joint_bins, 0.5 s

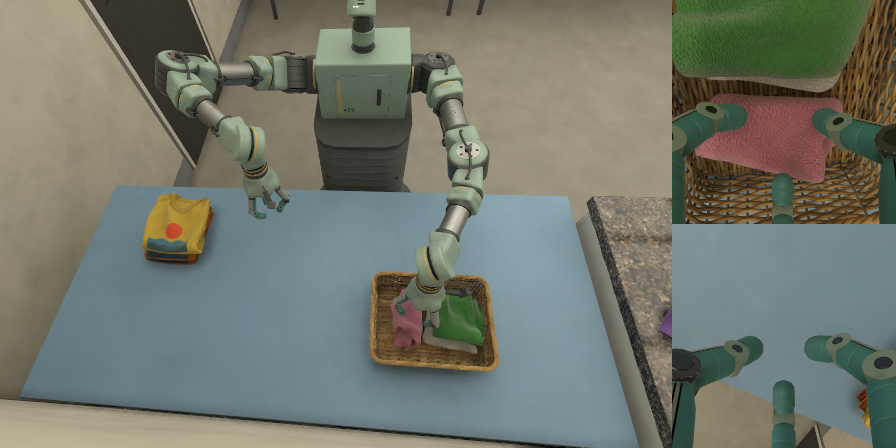R joints 132 43 -124 107 -94 92 -63, 476 -244 1009, 8 0 -100, 0 -100 0, 36, tips 0 -26 146, 23 13 146, -23 13 146. L joints 95 13 -102 39 -110 93 28, 711 173 888, 17 -1 -99, 86 50 14, 61, tips 0 32 147, 34 -20 146, -37 -23 145. Torso joints 280. Base. Camera 986 37 1835, -49 -10 -87, -8 99 -7

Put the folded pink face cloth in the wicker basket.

128 128 128 128 128 128 128 65 128 128 128 128 128 128 128 128 128 135 137 140 116 146 141 100 86 128 128 128 127 128 128 131 130 128 128 128 128 128
